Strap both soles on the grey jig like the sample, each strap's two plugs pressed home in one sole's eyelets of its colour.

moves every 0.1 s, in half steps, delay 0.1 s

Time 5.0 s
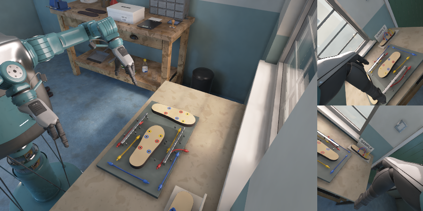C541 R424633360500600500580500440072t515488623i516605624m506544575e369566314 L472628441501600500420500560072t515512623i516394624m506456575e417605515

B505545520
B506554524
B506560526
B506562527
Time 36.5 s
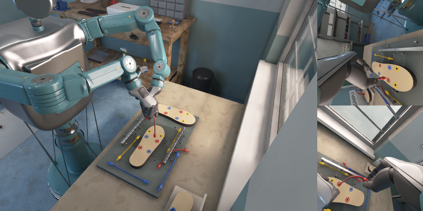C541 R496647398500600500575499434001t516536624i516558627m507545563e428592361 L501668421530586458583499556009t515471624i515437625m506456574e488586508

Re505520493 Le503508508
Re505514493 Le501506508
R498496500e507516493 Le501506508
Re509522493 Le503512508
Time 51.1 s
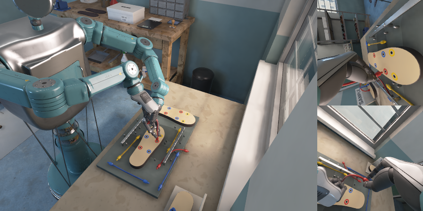C541 R498652396500600500575500433000t516536625i516559627m507545563e428596360 L506685406544569443583492555000t515462626i516445626m506455566e484625508

R493528495 L500504502503500494500
R496516499 Lm500500499
Lt500487496i501510497
Rt500509497i502490496
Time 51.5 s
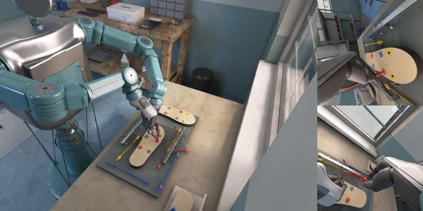C541 R497657395500600500575500433000t516536625i516559627m507545563e427598359 L506685406547568444583488554000t516462626i517446626m506455565e485624508

R500500500 Li501511497m500500499
Lt500486496
Li502511496
Lt500485495m500500499
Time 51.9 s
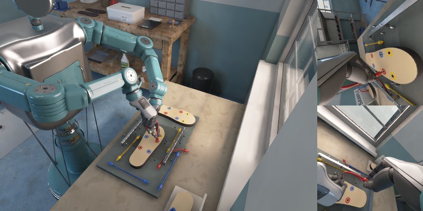C541 R497657395500600500575501433001t515536625i516558626m507545563e427598359 L506685406547568444583488554000t516462626i516446626m506455564e485624508

L500502498500500498500
L498506498497500494500
L496506499497500494500
L498504500499500496500
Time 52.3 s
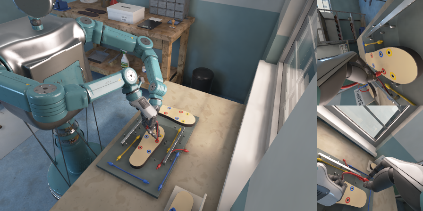C541 R497657395500600500575501433001t515536625i516558626m507545563e427598359 L506686406548567443583486554000t516462626i516445626m506455563e484624509

hold
hold
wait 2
L502500502
L502500502502500500500
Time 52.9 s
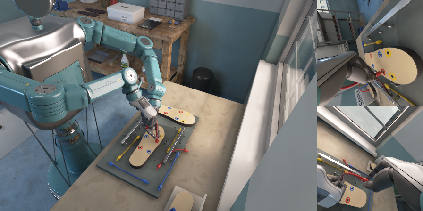C541 R497657395500600500575501433001t515536625i516558626m507545563e427598359 L506686406549566443583485554000t516462626i516445626m506455563e485624509

hold
hold
hold
Rt501510497i501491498 L500502500
L500504500
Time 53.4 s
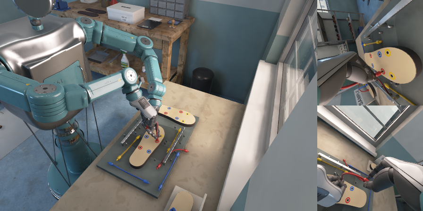C541 R497657395500600500575501433001t515536625i516558626m507545563e427598359 L506686406549566444583485554000t516462626i516445626m506455563e485624508

L500506500
L500506500
L500508500i502513496
L500510502t500485495
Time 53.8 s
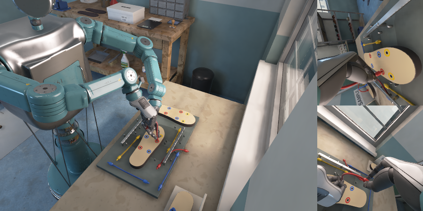C541 R497657395500600500575501433001t515536625i516558626m507545563e427598359 L506687406549566444583485554000t516462626i516445626m506455563e484624508

Lt501484495i503514495
hold
Li502512496
Lt500488496i501510496m500500501
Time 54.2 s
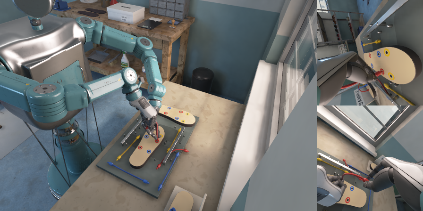C541 R497657395500600500575501433001t515536625i516558626m507545563e427598359 L506687406549566443583485554000t516462626i517446626m506455563e484625508

Lm500500502
Lm500500503
L498504502i501511497
L498498502
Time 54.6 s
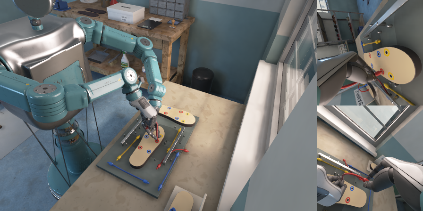C541 R497657395500600500575501433001t515536625i516558626m507545563e427598359 L506687406549566443582485554000t516461625i516444626m506456566e484625508

L498496502500500500500
L500494502t501487496i502511496
L500494500m500500499
Lt500489497i501508497
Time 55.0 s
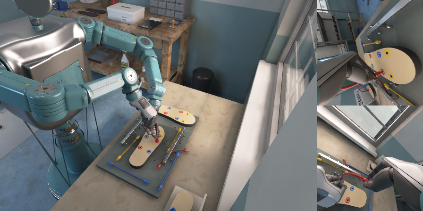C541 R497657395500600500575501433001t515536625i516558626m507545563e427598359 L506687406549566443583485554000t515462626i516446626m506455566e484624509

Lm500501500
hold
Lm500500501
L500500500498500502500
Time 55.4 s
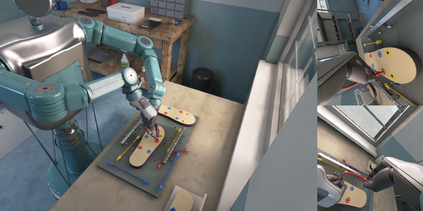C541 R497657395500600500575501433001t515536625i516558626m507545563e427598359 L506686406549566443583485554000t515460625i516444627m506456566e485624509

L502500502495500507500
L502500504493500509500
L502500504495500507500
Rt502510497 L502500502497500504500
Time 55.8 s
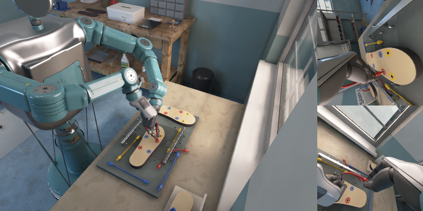C541 R497657395500600500575501433001t515536625i516558626m507545563e427598359 L506686407546566441583491555000t515460625i516444627m506456566e484626510

hold
hold
hold
L498504500
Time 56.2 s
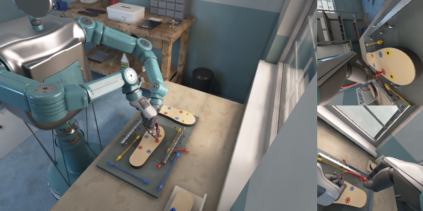C541 R497657395500600500575501433000t516536625i516558627m507545563e427598359 L506686407545566440583492555000t515460625i516444627m506456567e483627510

L498508500
L500508500
L500506500
L500508502
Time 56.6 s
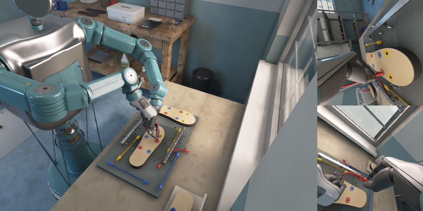C541 R497657395500600500575501433000t516536625i516558627m507545563e427598359 L506687407546566440583492555000t515460625i516444627m506456567e483628510

L500510502i502511497
Lt501489497i502512497
Lm500500499
hold
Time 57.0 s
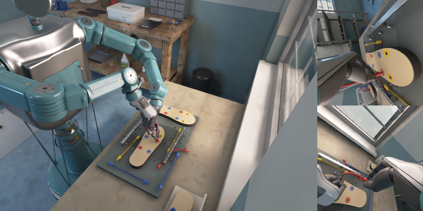C541 R496657395500600500575501433000t516536625i516558627m507545563e427598359 L506687407546566440583492555000t515461626i516445627m506456566e483629510

hold
L500504502502500502500m500500501
L500498502
L502494500504500501500
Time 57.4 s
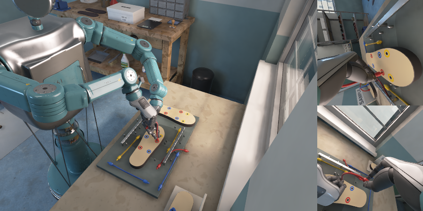C541 R497657395500600500575501433000t516536625i516558627m507545563e427598359 L506687407545566440583493555000t515461626i516445627m507456566e483628510

L502494500t501487496i502512496
L500494498502500502500t501486496i502513496m500500499
Lt501487496i502511496m500500498
Lt500490497i501509498
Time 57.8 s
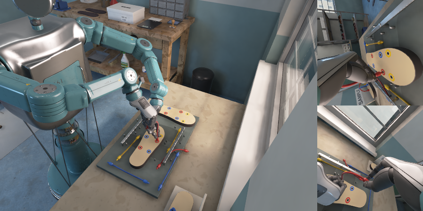C541 R497657395500600500575501433000t516536625i516558627m507545563e427598359 L506686407545568442583492555000t515461626i516445626m507456566e483627509

Lm500500499
Lm500500501
Lt501491497
hold
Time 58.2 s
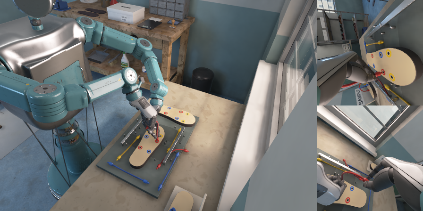C541 R497657395500600500575501433000t516536625i516558627m507545563e427598359 L506686407545568442583492555000t515460625i516444627m506456566e483627509

L500500500502500500500m500500501
L500500498508500499500
L498500498510500497500e511476489
L498500500508500497500
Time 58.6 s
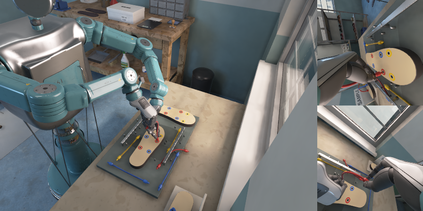C541 R497657395500600500575501433000t516536625i516558627m507545563e427598359 L506686406545570445583489554000t515461625i516444627m506456567e484624508

L500500500504500499500
hold
hold
hold
L500500502495500505500
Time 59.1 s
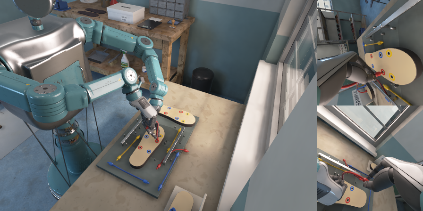C541 R497657395500600500575501433000t516536625i516558627m507545563e427598359 L506686406545571446583488554000t515461625i516444627m506456567e485623507

L501500504487500510500
L502502504487500510500
L502502502489500505500
hold
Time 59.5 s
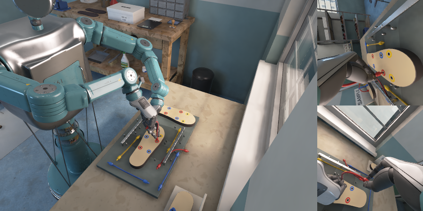C541 R497657395500600500575501433000t516536625i516558627m507545563e427598359 L506686407542569441584496555000t515461625i516444627m506456567e483627509

hold
hold
hold
L500502500
L500504500
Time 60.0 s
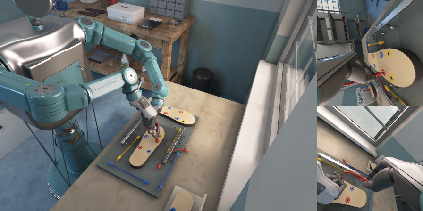C541 R497657395500600500575501433000t516536625i516558627m507545563e427598359 L506686407542568439584498555000t515461625i516444627m506456567e483629510

L498506498
L498508498
L500508500
L500510502t501490497
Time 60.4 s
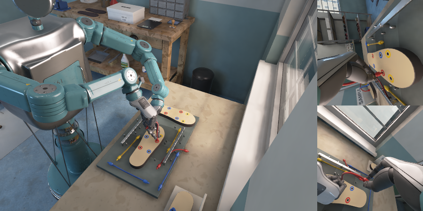C541 R497657395500600500575501433000t516536625i516558627m507545563e427598359 L506687407542568439584498555000t515460625i516444627m506456567e482630509

Lt501489497i502511497
Lm500500499
L500510500502500502500
hold
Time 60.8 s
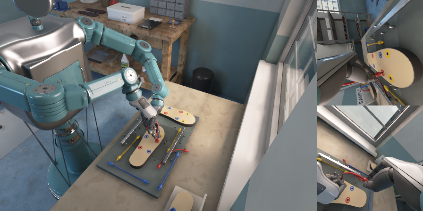C541 R497657395500600500575501433000t516536625i516558627m507545563e427598359 L506687407542568439583498555000t515461626i516445627m506456566e482630509

Li502511497
L498506502m500500501
L498500502502500502500
L500498500502500504500
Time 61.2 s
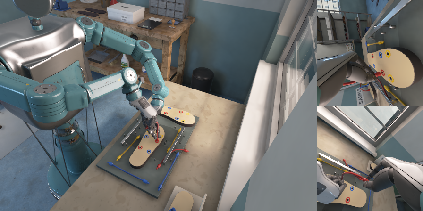C541 R497657395500600500575501433000t516536625i516558627m507545563e427598359 L506687407541568440583498555000t515461626i516445627m506456566e482629509

L500494500
L500494500502500502500t501487496i502513496
Lt500489497i501510497m500500499
Lt500490497i501509497
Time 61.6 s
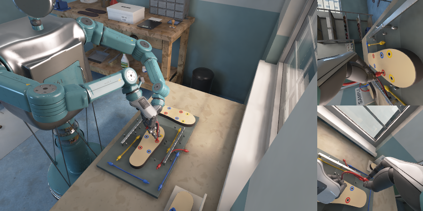C541 R497657395500600500575501433000t516536625i516558627m507545563e427598359 L506686407540570441583499555000t515461626i516445627m506456566e483628509

hold
Lm500500501
hold
L500500498502500498500
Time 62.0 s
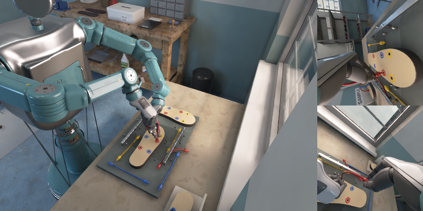C541 R497657395500600500575501433000t516536625i516558627m507545563e427598359 L506686407540570441583499555000t515461626i516446626m506456567e483628509

L499500496507500495500
L497500494509500495500
L498500496509500495500
hold
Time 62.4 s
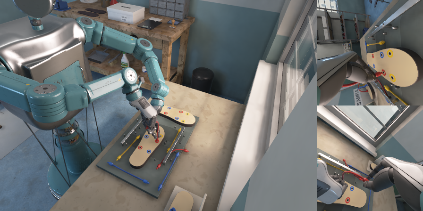C541 R497657395500600500575501433000t516536625i516558627m507545563e427598359 L506686406543571444583493555000t515461626i516446626m506456567e484626507

L502500500
hold
hold
hold
L500500500504500498500
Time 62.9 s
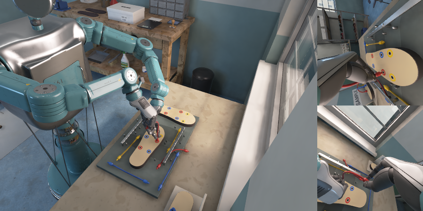C541 R497657395500600500575501433000t516536625i516558627m507545563e427598359 L506686406543572445583492555000t515461626i516446626m506456567e484625507

L498502502506500497500e507482493
L498500500506500497500e505484495
L500500500e502496498
hold
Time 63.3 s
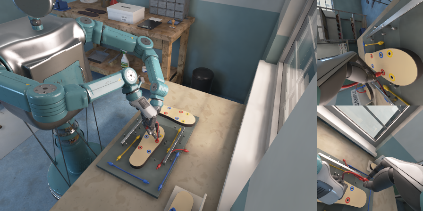C541 R497657395500600500575501433000t516536625i516558627m507545563e427598359 L506686406544573447583489554000t515461626i516446626m506456567e485623506

hold
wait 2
L498504500
L498506500
L500506500
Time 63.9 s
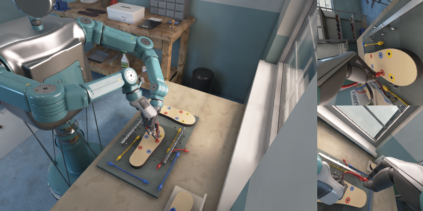C541 R497657395500600500575501433000t516536625i516558627m507545563e427598359 L506687406544572447583489554000t515461626i516446626m506456567e485623506

L500508500
L500510500t501488497i502510497
L500510502t501487496i502511497m500500499
Lt501488496
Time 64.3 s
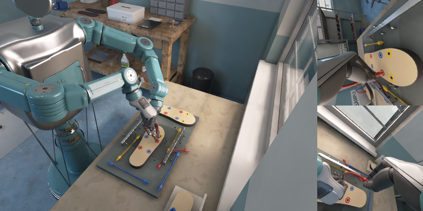C541 R497657395500600500575501433000t516536625i516558627m507545563e427598359 L506687406545572447583489554000t515461626i516445626m506456567e485624506

hold
hold
L499504504500500500500
L499498504498500500500m500500501
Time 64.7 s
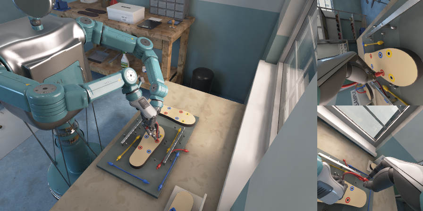C541 R497657395500600500575501433000t516536625i516558627m507545563e427598359 L506687406545572447583489554000t515461626i516445627m507456566e485624506

L499496504498500500500
L500494502498500498500t501487496
Rt500509497 L500494500m500500499
Lt500490497i501509497
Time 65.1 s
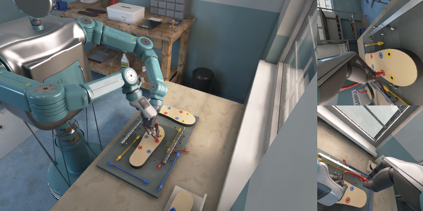C541 R497657395500600500575501433000t516536625i516558627m507545563e427598359 L506686406545571446583489555000t515461626i517445627m506456567e485624507

hold
hold
Lm500500501
hold
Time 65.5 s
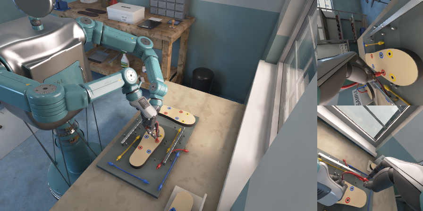C541 R497657395500600500575501433000t515536624i516558627m507545563e427598359 L506686406545571446583489555000t515460625i516444627m507456566e485624507

L500500500498500502500
L502500502493500505500
L502502504491500505500
L502502504490500503500
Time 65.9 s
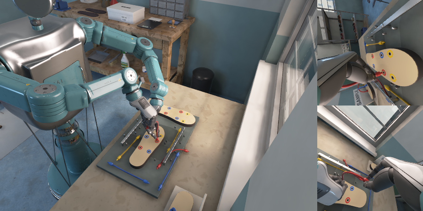C541 R497657395500600500575501433000t515536624i516558627m507545563e427598359 L506686407543570443583493555000t515460625i516444627m507456567e484626509

L500500502
hold
hold
hold
R501506490503494496500
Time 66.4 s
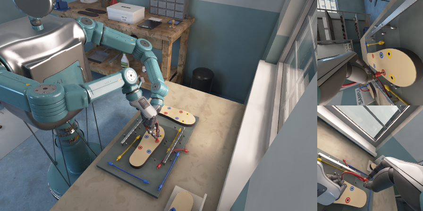C541 R497657395500600500575501433000t515536624i516558627m507545563e427598359 L506686407543568441583495555000t515460625i516444627m507456567e483628509

R501514480511488491500
R502522466518482486500
R501524460522478483500e451520430
R501526458524476483500
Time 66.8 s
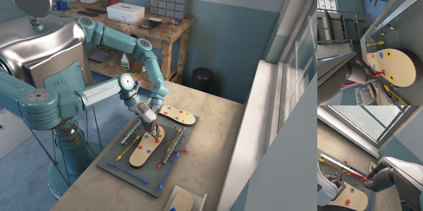C541 R497660391505600508579500439000t515536624i516558627m507545563e423600352 L506686407543568441583495555000t515460625i516444627m507456567e483628509

R503528459524476485500
R503532463525476487500
R506536465526476487500
R506540469526476487500
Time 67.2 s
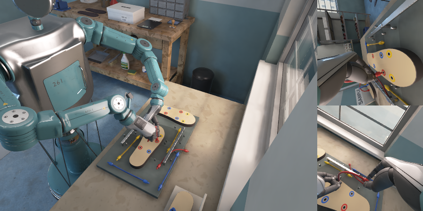C541 R498666383513595529590501456000t515536624i516558627m507545563e409608337 L506686407543568441583495555000t515460625i516444627m507456567e483627509

R506542471529476488500
R505542475529476490500
R507540477527478490500t502509497
R508532481519484492500e498518502
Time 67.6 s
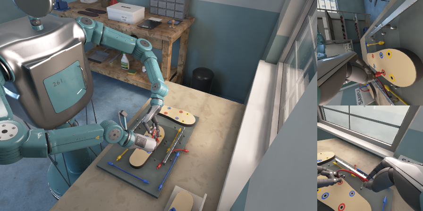C541 R499674379513587547596501471000t515536624i516558627m507545563e405613334 L506686407543569441583495555000t515460625i516444627m507456567e483627509

R506520485513490494500e501516504
R503510494508494497500e501512504
hold
L500500500
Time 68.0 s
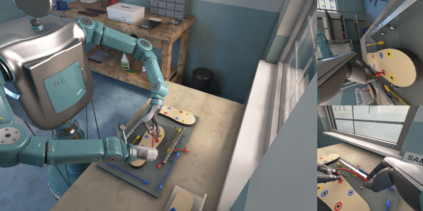C541 R500678376512581557598500479000t516536624i516559627m507545563e404617335 L506686407543568441583495555000t515460625i516444627m507456567e483627509

hold
hold
L502500502501500504500
L502500502501500506500
hold
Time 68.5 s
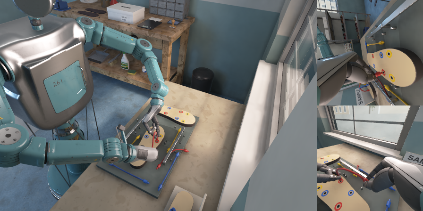C541 R500678376513581558598500479000t516536624i516559627m507545563e404617335 L506686407542569441583496555000t515460625i516444627m507456567e483628509

hold
L500502500
L500504502
L500506502
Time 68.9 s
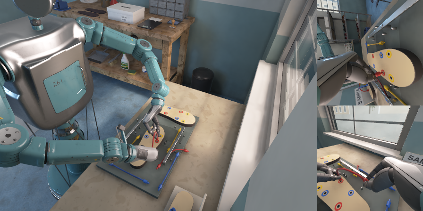C541 R500678376512581557598500479000t516536624i516559627m507545563e404617335 L506686407541570442583497555000t515460625i516444627m507456567e483628509

L500506500
L500506500
L500508500
hold
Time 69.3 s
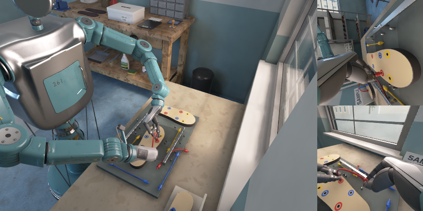C541 R500678376513581557598500479000t516536624i516559627m507545563e404617335 L506687407541570441583497555000t515460625i516444627m507456567e483629509

Lt501489497i502512497m500500499
hold
hold
Li502511496
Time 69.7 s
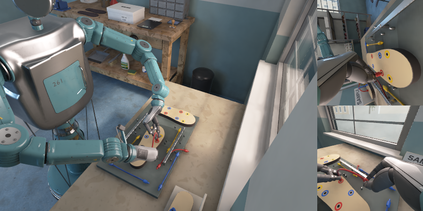C541 R500678376512581557598500479000t516536624i516559627m507545563e404617335 L506688407541570441583497555000t515461626i516445626m507456566e482629509

Rt500508498i502490497 L502504500509500505500t501486496i502512496e508486487
L504506498520500514500t501485495i502513495m500500501
L505506495527500519500t501484495i502514495
L503508496529500520500t502483495i503515495
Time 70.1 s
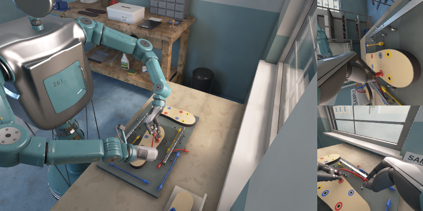C541 R500678376512581557598500479001t516536625i516558627m507545563e404617335 L507688407536578449584497555000t515461626i516446626m507456566e485625504

L504512498531500520500t502482494i503516494
L504512498533500520500t502481493i503517493m500500499
L504516499526500517500
L502520502t501485495i502513495
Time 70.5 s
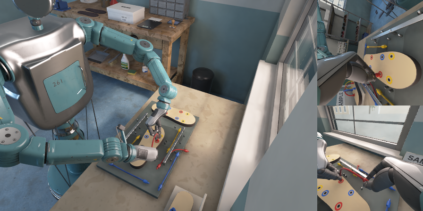C541 R500678376513581557598500479001t516536625i516558627m507545563e405617335 L507688406526590464584498554000t515460625i516445627m507456566e485622495

L502522504506500503500t501490497i502512496m500500501
L501522506m500500502
hold
Lm500500502
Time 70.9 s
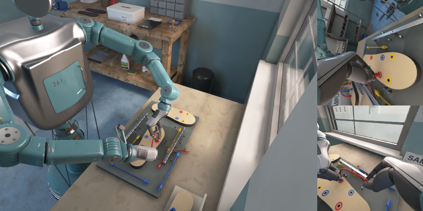C541 R500678376513581557598500479001t516536625i516558627m507545563e405617335 L507689406523591466584499554000t514459625i516443627m507456567e485622491

hold
hold
L503522506
L503526508
L501528510
